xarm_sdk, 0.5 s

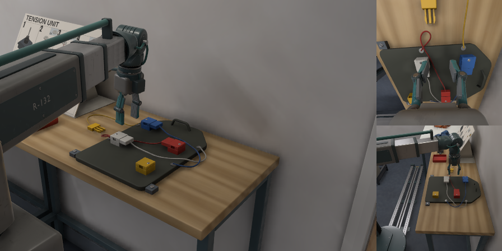R 654 229 76, 0 9 -100, 100 -2 0, 48. Camera -114 -514 556, 74 51 -43, 58 -81 4
arm.set_servo_cartesian([653.7, 229.2, 75.9, 179.9, -5.4, 88.7])
arm.set_gripper_position(425)

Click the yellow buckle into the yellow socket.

arm.set_servo_cartesian([639.8, 344.4, 60.5, 179.9, -11.1, 87.9])
